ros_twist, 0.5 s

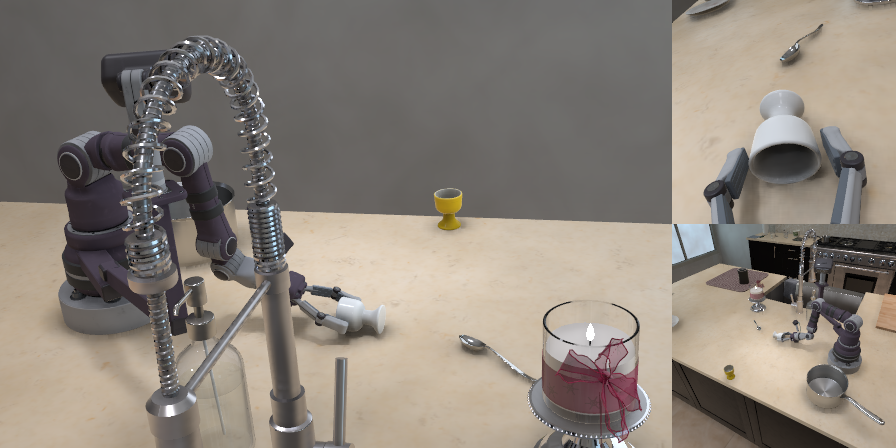R 261 -280 25, 65 -66 -38, -71 -70 0, 58. Camera -255 -1300 671, 41 82 -40, 87 -48 -9

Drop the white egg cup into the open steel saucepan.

twist: {linear: {x: -0.039, y: 0.040, z: 0.000}, angular: {x: 0.00, y: 0.00, z: 0.00}}
gripper: {position: 0.058}
